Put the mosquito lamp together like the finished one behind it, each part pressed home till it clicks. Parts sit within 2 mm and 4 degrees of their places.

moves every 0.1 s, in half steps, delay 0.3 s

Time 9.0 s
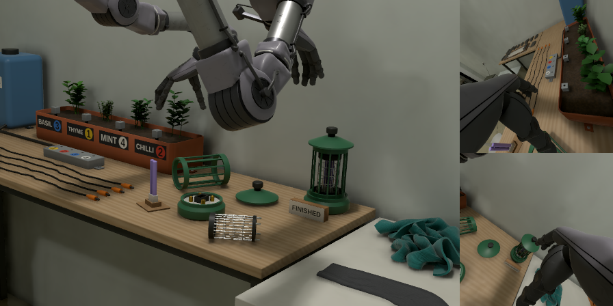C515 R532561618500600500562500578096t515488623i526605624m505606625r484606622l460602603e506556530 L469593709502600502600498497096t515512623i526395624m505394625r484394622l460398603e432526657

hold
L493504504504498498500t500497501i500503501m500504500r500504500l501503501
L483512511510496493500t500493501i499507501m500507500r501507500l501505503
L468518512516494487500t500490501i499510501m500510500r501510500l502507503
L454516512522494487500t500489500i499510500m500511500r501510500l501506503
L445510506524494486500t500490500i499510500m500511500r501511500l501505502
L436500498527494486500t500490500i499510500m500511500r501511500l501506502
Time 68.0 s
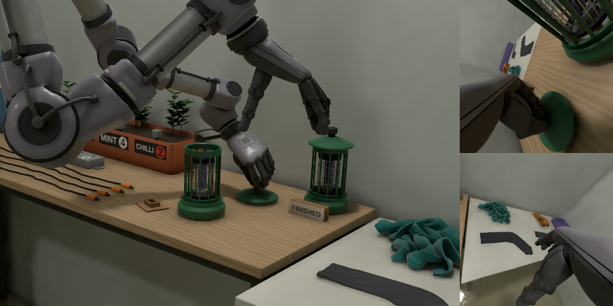C515 R521561507500600500599500512096t515488623i526605624m505606625r484606622l460602603e441556463 L521635667537590520452500588020t514477625i521442627m505441626r489449622l470446609e435550642

L501440502500506500500t505472491i499518493m500512495
L497422499500508500500
L494410496500510500500t505469490i498520492m500513495
L489406492500512500500t505465487i498521491m500513494
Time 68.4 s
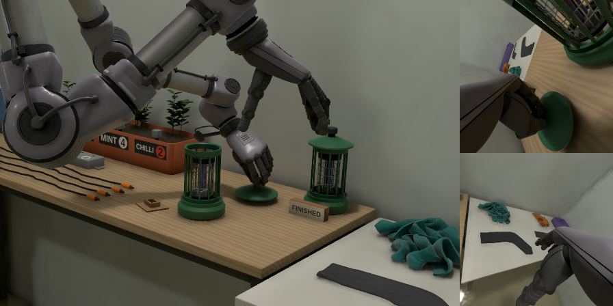C515 R521561507500600500599500512096t515488623i526605624m505606625r484606622l460602603e441556463 L521632666537591520452500588019t513475624i521442626m505440626r489449622l471449609e432551642

L485408488500514500500t505462485i498523490m500514494
L477410480497516499500m500514493
L466414472497516499500
L456424466498516501500t506463485
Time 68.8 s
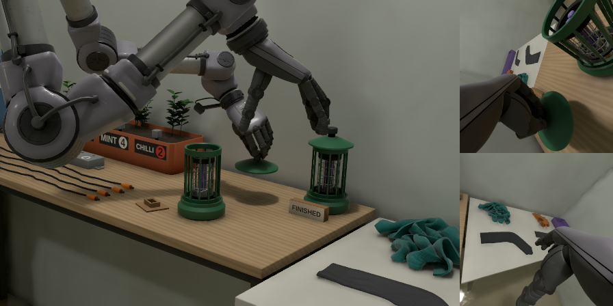C515 R521561507500600500599500512096t515488623i526605624m505606625r484606622l460602603e441556463 L519613666539590518459499591019t514475625i521442627m505440626r489450622l471449609e421551648

L446434455498516501500
L442448451498516501500
L435460446500516500500
L429474444500514500500
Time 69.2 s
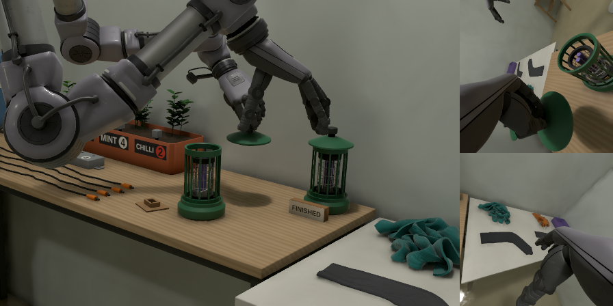C515 R521561507500600500599500512096t515488623i526605624m505606625r484606622l460602603e441556463 L512594659540591513470500595019t514475624i521442627m505440626r489450622l471449609e410546657

L427492440497514499500
L434506444497512499500
L451522460498508501500
L469528473498506501500t507465487i498522490
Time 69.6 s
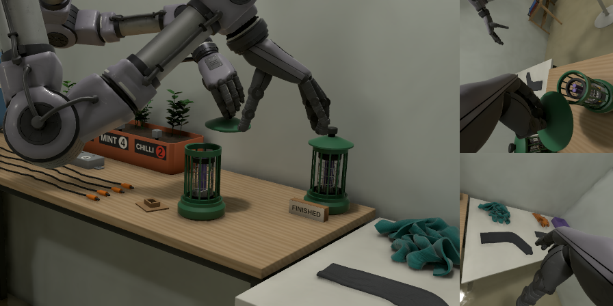C515 R521561507500600500599500512096t515488623i526605624m505606625r484606622l460602603e441556463 L498584648541591509481499598019t514475624i521442627m505440626r489450622l471449609e395537666

L487524487t506468489i498520491
L496516496t505473492i498518493m500512495
L500508500
Lt504472491
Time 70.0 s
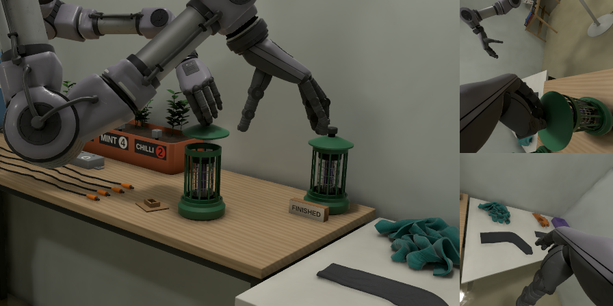C515 R521561507500600500599500512096t515488623i526605624m505606625r484606622l460602603e441556463 L486588638542591505488500599019t514475624i521442627m505440626r489450622l471449609e386535666

hold
hold
L500502500
L499504498
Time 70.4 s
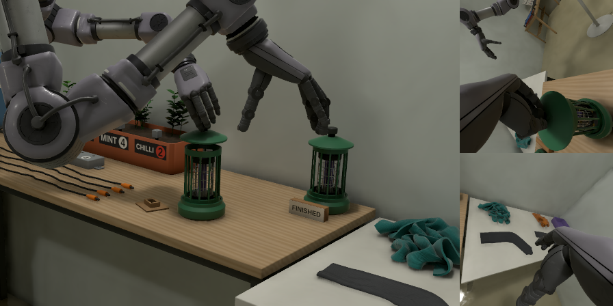C515 R521561507500600500599500512096t515488623i526605624m505606625r484606622l460602603e441556463 L486590637542591505488501599019t515476625i521442627m505441626r489450622l471449609e385537664

L499506498
L499506498
L499506498
L499506498
L499508498
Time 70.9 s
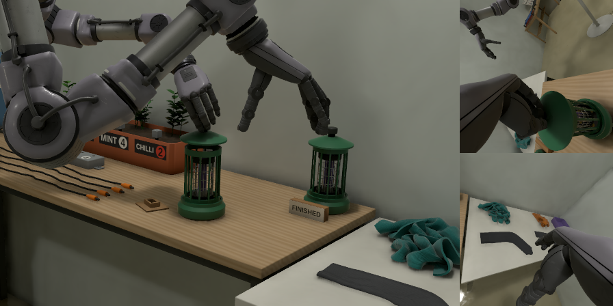C515 R521561507500600500599500512096t515488623i526605624m505606625r484606622l460602603e441556463 L485591637542591505488501599019t515475625i521442627m505441626r489450622l471449609e385537663

L501508497
L501508497
L500508500
L500510500
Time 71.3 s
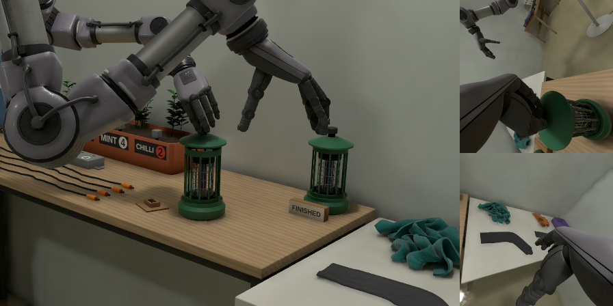C515 R521561507500600500599500512096t515488623i526605624m505606625r484606622l460602603e441556463 L485593637542591505488500599019t515475625i521442627m505441626r489450622l471449609e385539662

L500510500
L500508500
L498512501t503468489i498519492m500512494
L499500498500500500500t504465487i498521491m500513493
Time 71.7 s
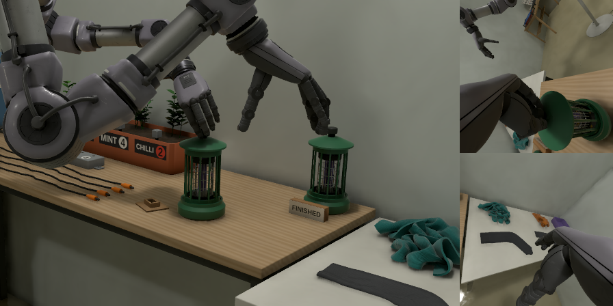C515 R521561507500600500599500512096t515488623i526605624m505606625r484606622l460602603e441556463 L485595636542591505488501599019t515475625i521442627m505441626r489450622l471449609e385541660

L500500500t504462485i498523490m500514493
hold
Lt505462485
L500500500
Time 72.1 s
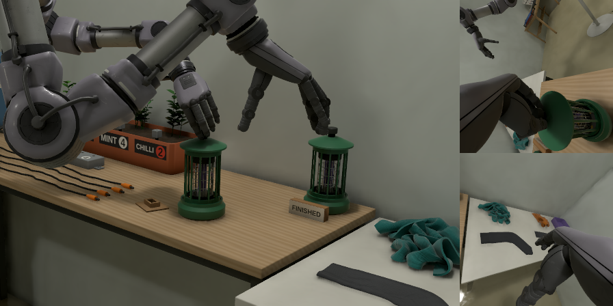C515 R521562507500600500599500512096t515488623i526605624m505606625r484606622l460602603e441556463 L485595636542591504488501599019t515475625i521442626m505441626r489450622l471449609e385541660

hold
Lt505463486i498522490
L500504500503502501500t506457482i498525488m500516492
L498510501t507454478i498527486m500517491
L496516500501500502500t507451475i498529485m500518490
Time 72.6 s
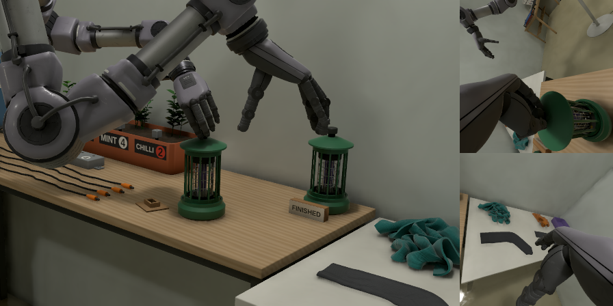C515 R521561507500600500599500512096t515488623i526605624m505606625r484606622l460602603e441556463 L485595636542591504488501599019t514475625i521442627m505441626r489450622l471449609e385541660

L494522501t508446470i497532483m500519490
L493526499502500504500t509442463i497535480
L493530499t510440460i497536479m500519490
L493532499
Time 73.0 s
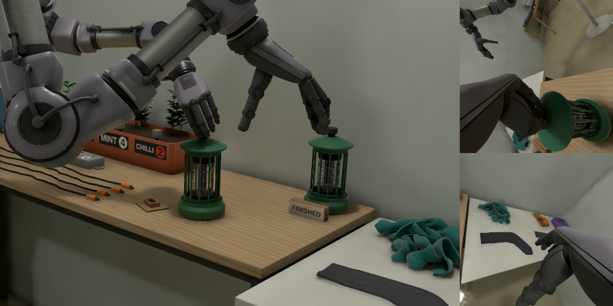C515 R521561507500600500599500512096t515488623i526605624m505606625r484606622l460602603e441556463 L485595636542591504489501599018t514475625i521442626m505441626r489450622l471449609e385541659

hold
hold
L496522500
L497512499t508450475i498528486m500515493
L498504501504502500500t502481496i499510497m500505498
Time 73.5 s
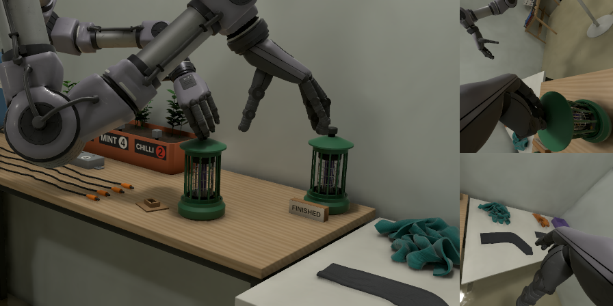C515 R521562508500600500599500512096t515488623i526605624m505606625r484606622l460602603e441556463 L485595636542591504488502599018t514475624i521443626m505442626r489450622l471449609e385541659

L500500500504502498500t500501500i500500499m500501500
L500498500t500501500i500500499m500500499r500499500l500499500
L502498499502500499500t500501499i500499499r500498500l500498500
Lm500499499
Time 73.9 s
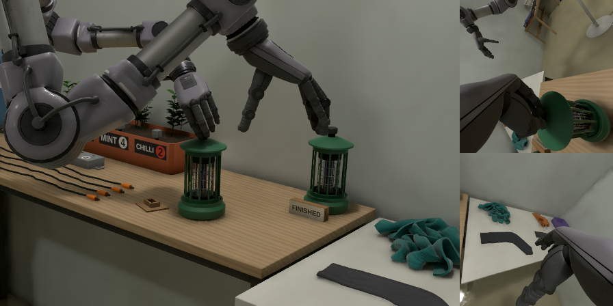C515 R521562507500600500599500512096t515488623i526605624m505606625r484606622l460602603e441556463 L485595636541591504488501599019t514475624i521442626m505440626r489450622l471449609e385541660

Lt500502499i500498500m500498499r500496500l499496500
Li501493500m500494500r499492500l498492500
Lt501502500i501488499m500492500r499490499l498489500
Lt501503500i501488499m500490500r499487500l497486500
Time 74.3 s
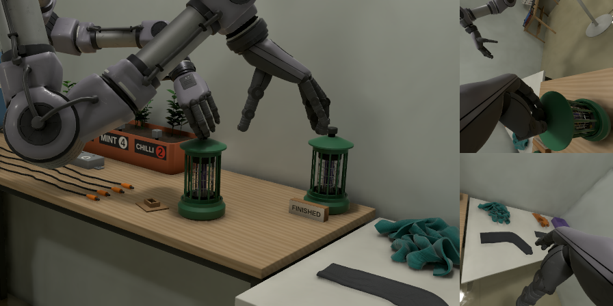C515 R521561507500600500599500512096t515488623i526605624m505606625r484606622l460602603e441556463 L485595636542591505488500599024t514479624i522440626m505439626r489448622l471448609e385541659

Lt501500501i501493500r499488500
Li500498500r499490500l498491500
L498500501i500499500m500498500r499493500l499494500
L496488500t500501500i500498500m500497500r499494500l499494500
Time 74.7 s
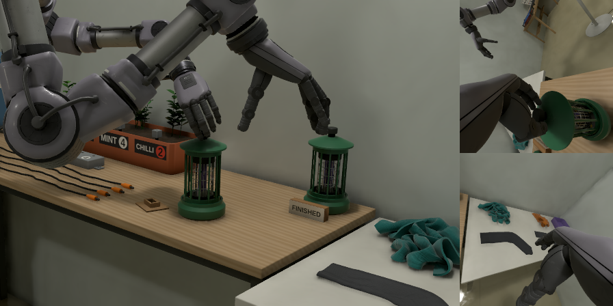C515 R521561507500600500599500512096t515488623i526605624m505606625r484606622l460602603e441556463 L485595636542591505488500599035t514481624i523429625m505431625r488438621l468436609e385541659

L493472499
L501446493
L514428484498500501500
L531434478
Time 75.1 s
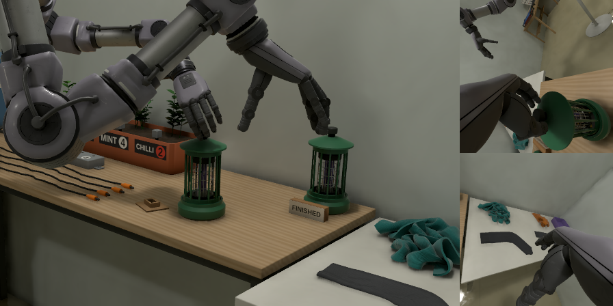C515 R521561507500600500599500512096t515488623i526605624m505606625r484606622l460602603e441556463 L485594636542591505488500599039t515480625i523426625m505426625r487426621l466426609e385540661

L539446476
L534456478
L522464487
L511480495
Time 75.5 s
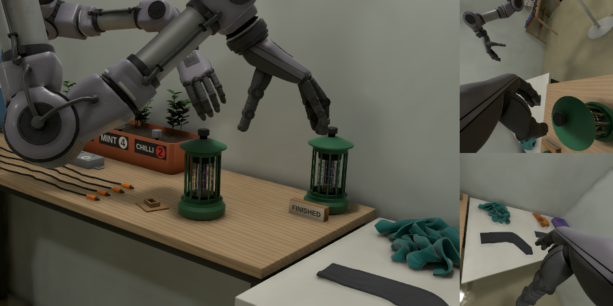C515 R521561507500600500599500512096t515488623i526605624m505606625r484606622l460602603e441556463 L488580633542591505488500599042t515482624i523425625m505425625r487424621l466424609e388535666

hold
hold
hold
hold
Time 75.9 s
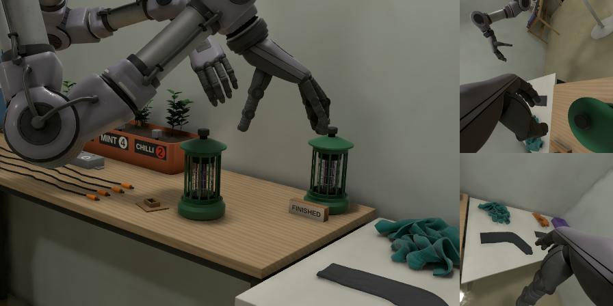C515 R521561507500600500599500512096t515488623i526605624m505606625r484606622l460602603e441556463 L493573630542591505488500599042t515482624i523425625m505425625r487424621l466424609e394540663

hold
hold
hold
hold
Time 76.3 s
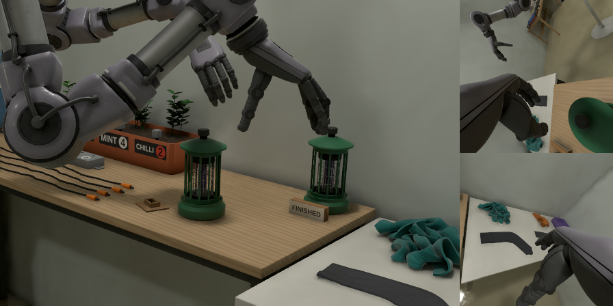C515 R521561507500600500599500512096t515488623i526605624m505606625r484606622l460602603e441556463 L493573630542591504488501599042t515482624i523425625m505425625r487424621l466424609e394540663

hold
hold
hold
hold
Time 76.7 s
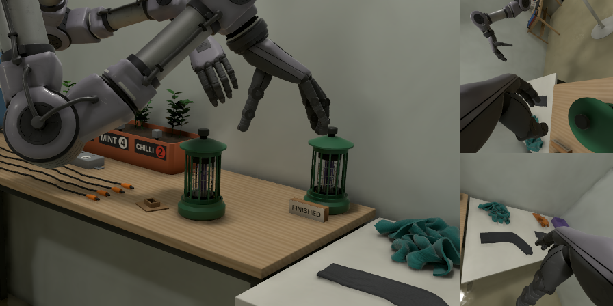C515 R521561507500600500599500512096t515488623i526605624m505606625r484606622l460602603e441556463 L493573630542591504488501599042t515482624i523425625m505425625r487424621l466424609e394540663

done
